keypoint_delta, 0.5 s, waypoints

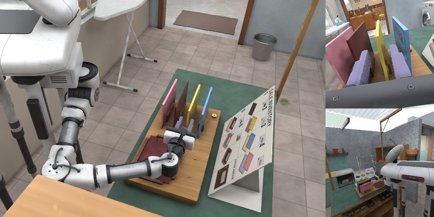R 136 760 819, 32 -3 95, 95 -1 -32, 34. Camera 916, 4 65 76, 100 -6 0

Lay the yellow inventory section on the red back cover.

R521500569509501497490501504
